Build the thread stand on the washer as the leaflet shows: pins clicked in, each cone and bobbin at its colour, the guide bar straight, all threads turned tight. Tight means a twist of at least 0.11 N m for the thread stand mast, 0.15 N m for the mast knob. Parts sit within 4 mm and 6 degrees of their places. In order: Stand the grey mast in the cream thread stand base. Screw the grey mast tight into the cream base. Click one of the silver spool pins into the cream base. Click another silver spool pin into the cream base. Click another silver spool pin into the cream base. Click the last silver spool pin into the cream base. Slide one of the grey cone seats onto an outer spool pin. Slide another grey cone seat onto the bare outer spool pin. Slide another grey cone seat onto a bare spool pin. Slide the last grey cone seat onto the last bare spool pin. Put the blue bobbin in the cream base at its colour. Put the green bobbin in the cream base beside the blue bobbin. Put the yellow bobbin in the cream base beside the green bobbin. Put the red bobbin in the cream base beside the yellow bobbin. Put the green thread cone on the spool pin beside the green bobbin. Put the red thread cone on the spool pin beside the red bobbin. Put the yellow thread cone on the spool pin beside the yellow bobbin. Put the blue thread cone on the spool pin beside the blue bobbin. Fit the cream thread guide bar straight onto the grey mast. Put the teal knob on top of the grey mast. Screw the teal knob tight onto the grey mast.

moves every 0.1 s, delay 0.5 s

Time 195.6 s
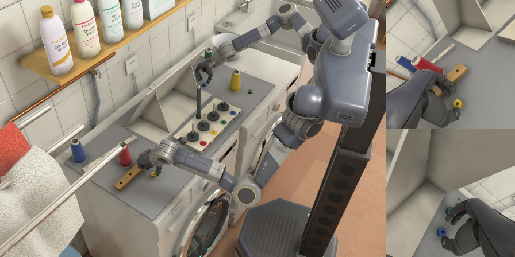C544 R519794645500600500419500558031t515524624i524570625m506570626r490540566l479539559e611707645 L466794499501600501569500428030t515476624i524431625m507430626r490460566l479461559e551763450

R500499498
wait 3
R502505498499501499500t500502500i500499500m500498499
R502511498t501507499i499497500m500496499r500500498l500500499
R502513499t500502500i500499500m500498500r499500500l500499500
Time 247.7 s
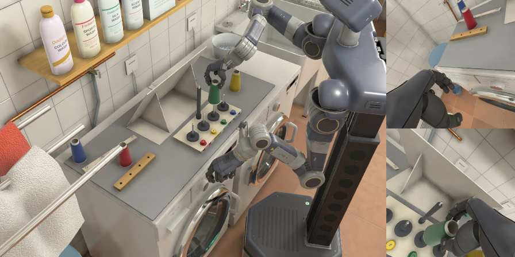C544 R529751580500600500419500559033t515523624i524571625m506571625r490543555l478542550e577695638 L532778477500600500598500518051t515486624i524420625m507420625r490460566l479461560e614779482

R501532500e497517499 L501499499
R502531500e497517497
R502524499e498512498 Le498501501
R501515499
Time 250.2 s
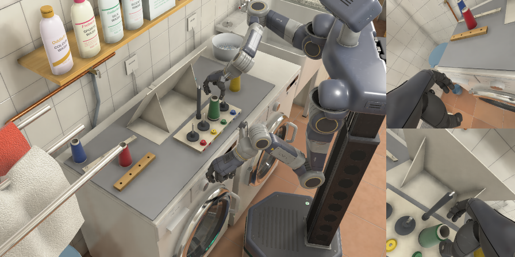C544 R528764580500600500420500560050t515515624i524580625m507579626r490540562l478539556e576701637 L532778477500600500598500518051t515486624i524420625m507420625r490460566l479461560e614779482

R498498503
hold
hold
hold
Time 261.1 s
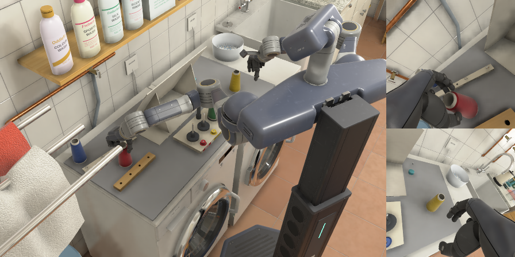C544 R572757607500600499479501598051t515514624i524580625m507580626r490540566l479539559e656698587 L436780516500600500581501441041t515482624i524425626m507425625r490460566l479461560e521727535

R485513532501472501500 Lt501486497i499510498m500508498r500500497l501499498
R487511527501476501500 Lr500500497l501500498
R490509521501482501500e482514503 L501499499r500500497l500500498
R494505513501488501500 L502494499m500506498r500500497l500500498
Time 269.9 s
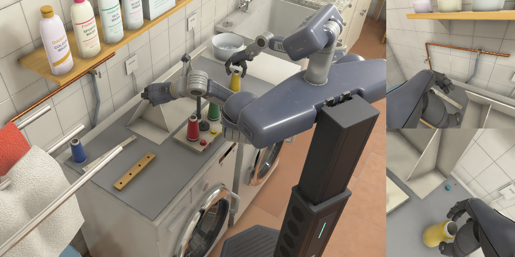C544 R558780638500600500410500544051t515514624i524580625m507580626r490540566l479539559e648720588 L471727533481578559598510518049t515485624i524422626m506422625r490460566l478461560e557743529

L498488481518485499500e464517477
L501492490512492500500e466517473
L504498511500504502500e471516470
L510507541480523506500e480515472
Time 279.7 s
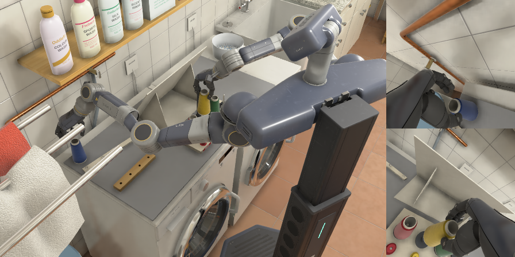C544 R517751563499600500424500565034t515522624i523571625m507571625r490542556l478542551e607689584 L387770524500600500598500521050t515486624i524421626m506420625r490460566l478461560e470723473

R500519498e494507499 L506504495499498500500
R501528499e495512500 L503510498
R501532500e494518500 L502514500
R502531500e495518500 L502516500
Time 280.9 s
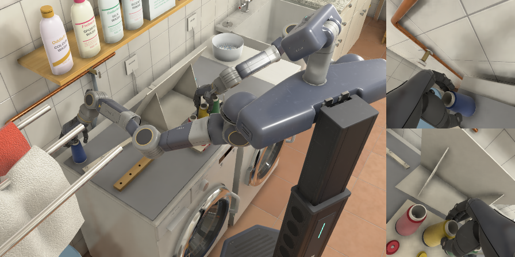C544 R517771563500600500425500566033t515522624i523571625m507571625r490542556l478542551e604698584 L389780522500600499597500524050t515486624i524421626m506420625r490460566l478461560e471727472

R502500499501502500500t500507499i500497499m500496499 L499499497t500491500i500509500m500509500
R502500500501503500500t501500500i500499500m500499500 L498500495t500488500i500513500m500512500
Rt500499500i500502500m500501500 Lt500492500i500505500m500508500
R501500499t500498500i500503500m500503500 Lt501498499i499500499m500500499r500500499
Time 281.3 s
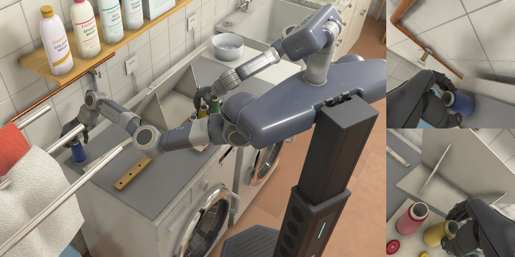C544 R517773563500600500425500566033t515522624i523571625m507571625r490542556l478542551e604700584 L389780522500600499597500524050t515486624i524421626m506420625r490460566l478461560e471727472

Rt500497500i500504500m500504500 Lt501492498i499501499m500502498r500500497l501499498
R501498499t500494500i500506500m500507500r500499502l500499501 Lt501487496i499505498m500505497
R501489499t500496500m500505500r500497503l500499503 Lt500488498i499506499r500500497l501499497
R502479499r500499506 Lt500487498i499509499m500509498r500500497
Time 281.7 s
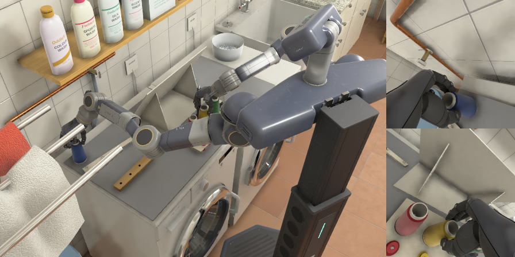C544 R517773563500600501426500568036t515521624i524571625m507571626r490542556l478542551e603700583 L388780521500600499597500524035t515478625i524430626m506428626r490460566l478461560e471727472

R504477499500499500500r500499504l501499506e505486501 L501498499r500500497l500500498
R507480499t501500500r500500503 L502497499t501486497r500500497l500500498
R516485501500496500500r500500502 L503493499r500500497l500500498
R527490503500493500500r500500502l500500502 L506488500
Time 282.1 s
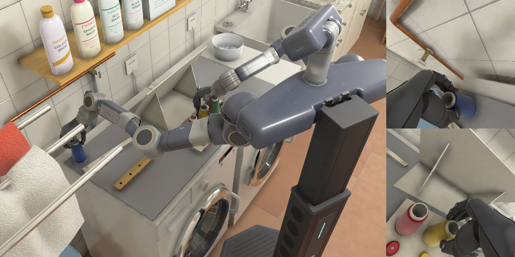C544 R517772563500600500426500568046t514516624i524577625m507578626r490541557l478541552e603700583 L388780521500600499597500524033t515476624i523429625m506427625r490460564l479460558e471727472

R540494510500494500500r500500502e542491512 L518483501501502501500i500506498r500499497l500499498
R548497518500495500500r500500502l500499501e552491511 L531481502500503500500
R550501524500496500500e557495508 L542479503500505500500
R548504527499497500500e559499504 L549477506500506500500r500499499l500499498
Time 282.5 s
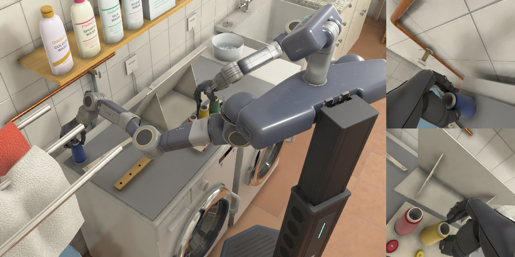C544 R519763563500600500425500566048t515515624i524578625m507579626r490540563l479540558e605695584 L388780521501600499597500524033t515477624i523431626m507429625r490460560l479460555e471727472

R546507530499497500500e559502499 L553478506500506499500
R544509533500497500500e555501494 L554478507500506499500e502501486
R543512534500497500500e551500490 L553478508500507499500r499498499e501500491
R542513534500497500500e546500487 L553478509500507499500e500499497
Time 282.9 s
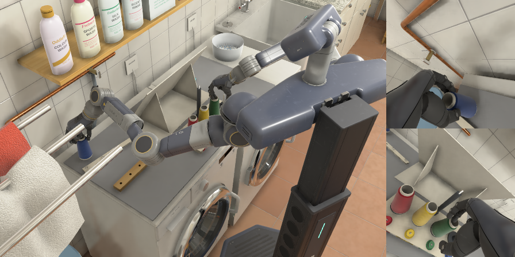C544 R536761569500600501420500559048t515515624i524578625m507579626r491540565l478539560e623691588 L397773522500600500598500520033t515477624i524431625m507429625r490459557l478459552e471728465

R541514534500497500500e541500485 L554479510500506499500e499498502
R540515535500496500500e534499485 L554479510500506499500e498497507
R539516535500496500500e528500486 L553479512499507499500e496496511
R537516534500496500500e523503488 L553479513499507499500e493487515
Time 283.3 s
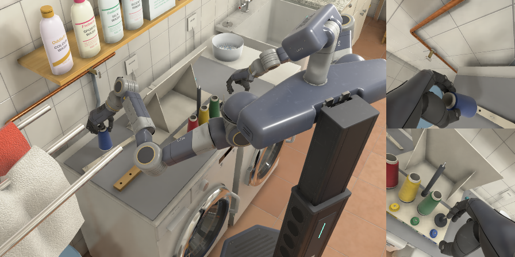C544 R556765583500600500417500556048t515515624i524578625m507579626r491540566l478539560e649691588 L420763525499600500599501511033t515477624i524431625m507429625r490458556l478458551e473730456

R530514528500496500500e517506491 L553479514500507499500e489469515
R522510521501497500500 L553480515500507499500e487453515
R515506513501498500500 L552481516500506499500e490447523
R509503507 L552481517500506499500e494444528
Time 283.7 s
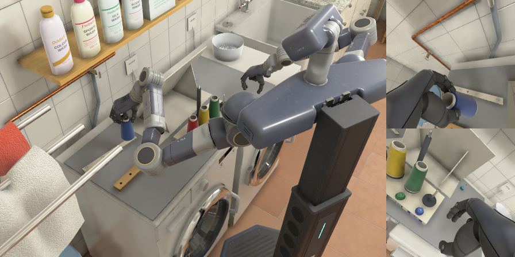C544 R574771599500600500414500551048t515515624i524578625m507579626r491540566l478539560e668691582 L443754530499600501600501501033t515477624i524431625m507429625r490457556l478458551e473730455

R504501503 L552481518500507499500e501440532
L552482520500507499500e506449537
L552483521500507499500e509469543
L551484523500508499500e513484549
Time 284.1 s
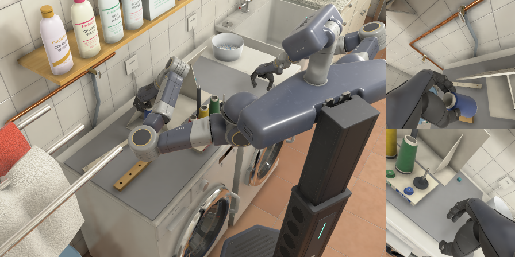C544 R586777611500600500412500547048t515515624i524578625m507579626r491540566l478539560e677693577 L466745536499600500600501491033t515477624i524431625m507429625r490457556l478458551e469718461

L549486525500508499500e518483549
L548489527500508500500e522478546
L548492529500509500500e526477543
L547495531500510499500e526485540
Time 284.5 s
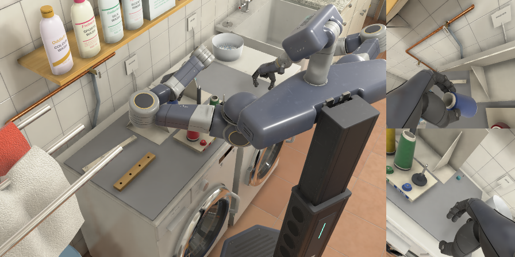C544 R587778612500600500411500546048t515515624i524578625m507579626r491540566l478539560e678695576 L488738545499600500598501481033t515477624i524431625m507429625r490457556l478458551e468694475

L543499533500511499500e526496539
L540505535501512500500e526502536
R500500499 L536512537501513500500
L531517538501514500500
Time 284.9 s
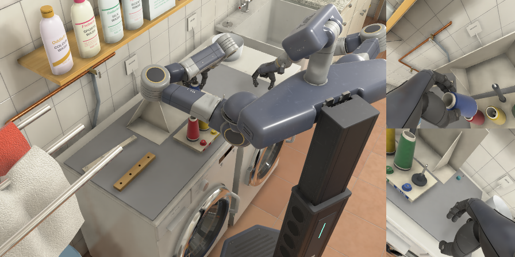C544 R587778612500600500411500546048t515515624i524578625m507579626r491540566l478539560e678695576 L510733557499600500595501469033t515477624i524431625m507429625r490457556l478458551e476685495

L524523538501515500500
L518527536500514500500e515516518
L511525529501512499500
L506520521501509499500e505518508
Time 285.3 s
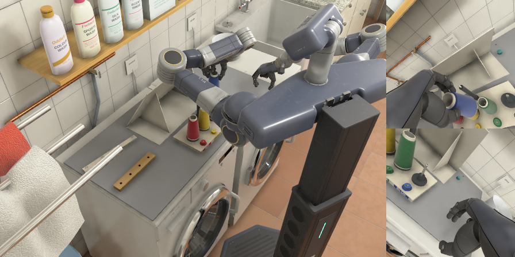C544 R587778612500600500411500546048t515515624i524578625m507579626r491540566l478539560e678694576 L529734573499600500588501453033t515477624i524431625m507429625r490457556l478458551e488681513

L502514513501506500500e502516505
L500509507501504500500
L499505503501503500500
L500503501
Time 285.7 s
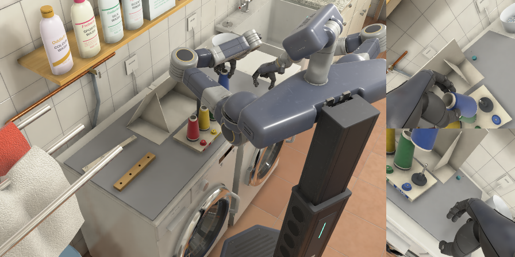C544 R588778612500600500411500546048t515515624i524578625m507579626r491540566l478539560e678695576 L539744590499600499576500435033t515477624i524431625m507429625r490457556l478458551e497688524

L500501500
hold
hold
hold
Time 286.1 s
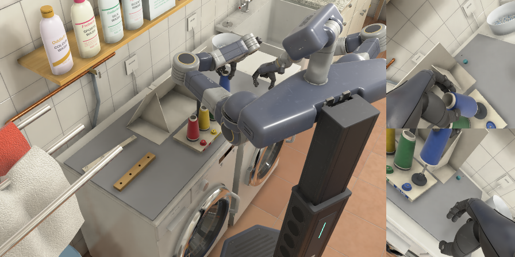C544 R588778612500600500411500546048t515515624i524578625m507579626r491540566l478539560e678694576 L541750596500600500570500429033t515477624i524431625m507429625r490457556l478458551e499694527

hold
R499499498 L499499498
R498499497 L498499497
R498499497 L497499497
hold
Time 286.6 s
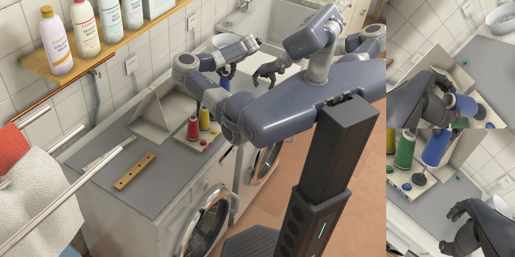C544 R588778612500600500411500546048t515515624i524578625m507579626r491540566l478539560e678694576 L541751597500600500570501428033t515477624i524431625m507429625r490457556l478458551e499694527

hold
L500500499
L501503499498500499500
L502509499497501499500
L502519499
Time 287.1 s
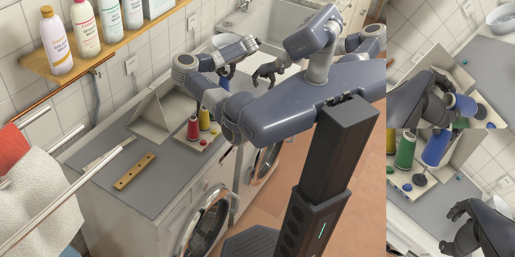C544 R587778612500600500411500546048t515515624i524578625m507579626r491540566l478539560e678694577 L540751596500600500570501428033t515477624i524431625m507429625r490457556l478458551e498694527

L501528499
L500532499e503514503
L499531498
L500522498
L500514498
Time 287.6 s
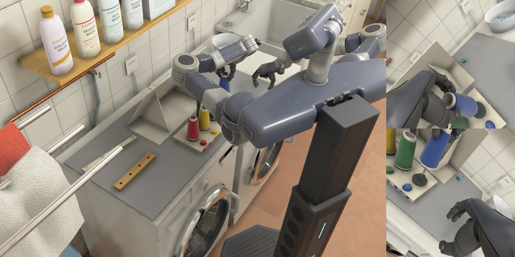C544 R587778612500600500411500546048t515515624i524578625m507579626r491540566l478539560e678694577 L541753596500600498569498428033t515477624i524431625m507429625r490457556l478458551e499696527

L499510499
L499508498
L500504498
hold
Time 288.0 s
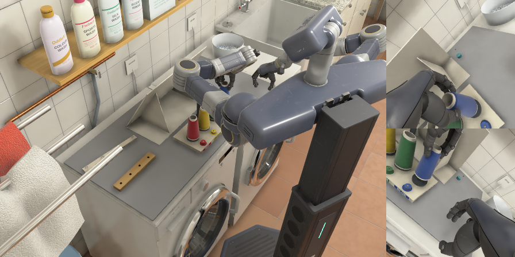C544 R587778612500600500411500546048t515515624i524578625m507579626r491540566l478539560e678695576 L541767596500600497569498428033t515477624i524431625m507429625r490457556l478458551e499702528

hold
L499500499500501500500t501492498i499503499m500504499
L499500499500502500500t500501500i500501500m500501500
L499500499500502500500t500501500i500499500m500498500
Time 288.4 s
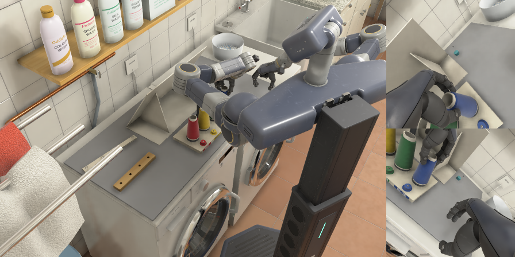C544 R587778612500600500411499546048t515515624i524578625m507579626r491540566l478539560e678695576 L541772596500600498569498428033t515477624i524431625m507429625r490457556l478458551e500706528

Lt500502500i500497500m500497500
L500500498t500503500i500496500m500496500
L500498498t500506500i500493500m500494500r500501502l500501501
L500491498t500505500m500496500r501504504l501502505
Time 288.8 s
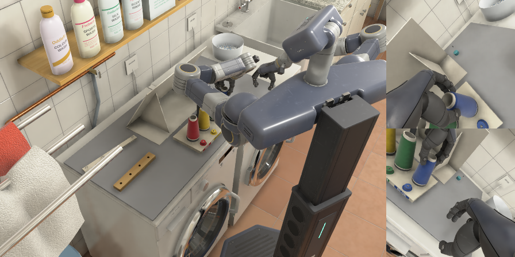C544 R587778612500600500411499546048t515515624i524578625m507579626r491540566l478539560e678695576 L541773596500600498569498427033t515477624i524431625m507429625r490457556l478458551e500706528

L499484499t500503500r500501505l500501504
L499482499r500501503l501502504e500490500
L500483499r500499504l501501504e499489499
L500489498l501501504
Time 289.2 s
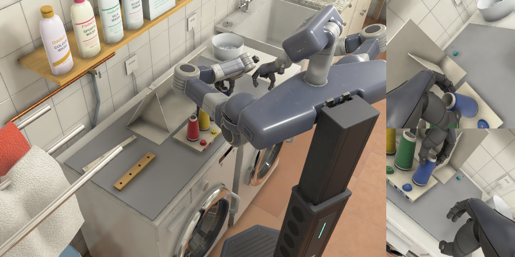C544 R587778612500600500411500546048t515515624i524578625m507579626r491540566l478539560e678695576 L541773596500600497567498426039t515480624i524428625m507426625r490457556l478458551e499706528

Lr500499503
R499499499 Lr500500502
Ll500500501
hold
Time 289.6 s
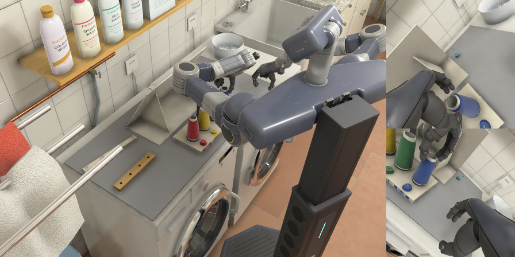C544 R587778612500600500411500546048t515515624i524578625m507579626r491540566l478539560e678694576 L541767596500600498567498426048t515485624i524422625m507422625r490459561l478460555e499703528

Lt500502500i499495501m499505498
Lt500511501i496486502m498521488
Lt500520500i495478500m499532468r500501501
Lt500523499i494480498m500526459
Lt500516498i494488497m501512469
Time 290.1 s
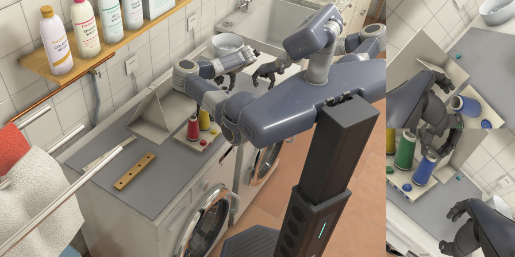C544 R587778612500600500411500546048t515515624i524578625m507579626r491540566l478539560e678694577 L541765596500600497567498426049t515485624i524422625m507422625r490459565l479461559e499701528

Li496495498m501502483
Lm501500492
Lm500500496
L499499496t500497501i500503501
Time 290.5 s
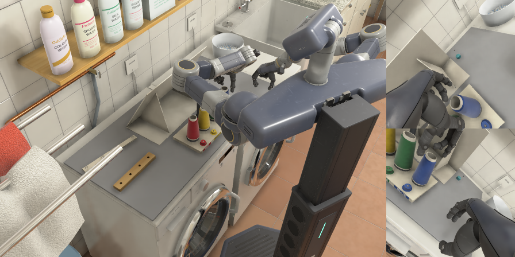C544 R587778612500600500411500546048t515515624i524578625m507579626r491540566l478539560e678694577 L541765596500600497567498426059t515500625i520403626m505451601r490459566l479461560e499701528

L497496484t500488502i500511501
L495493470500499500500t500485501i500512501
L489492457t500488499i500510496e478493481
L483493448500499500500t500492494i500509489e472490473
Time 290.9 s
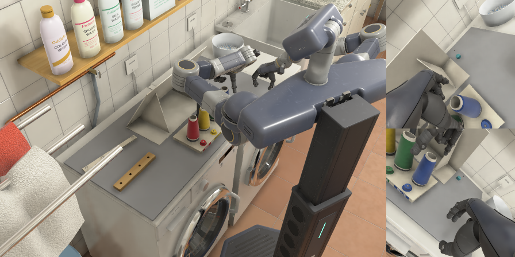C544 R587778612500600500411500546048t515515624i524578625m507579626r491540566l478539560e678694577 L541765596500600497567498426070t515512623i515397625m506456575r490460566l479461560e499701528

L477495446t501491488i501511482e468493466
L472498448500499500500t501490484i501510486e467496460
L466500452t501490487i501509493e469495454
L461504456499499500500t500489493i500503499e471497448
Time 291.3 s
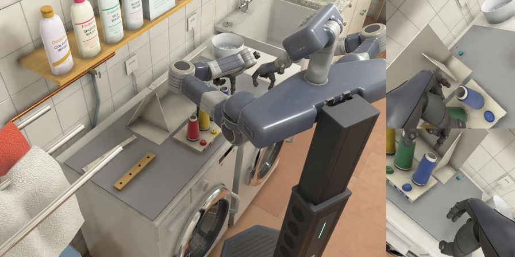C544 R587778612500600500411500546048t515515624i524578625m507579626r491540566l478539560e678694577 L539763588500600498568498427051t515499625i515409626m506456575r490460566l479461560e495701525

L456507461499499500500t500497499e473498441
L453510466500499500500t500499500i501504499m500500499r500500499l500500499e478500436
L451512470i500503500r499500500l501500500e485500434
L450513473500499500500t500497499r500500501e492499435
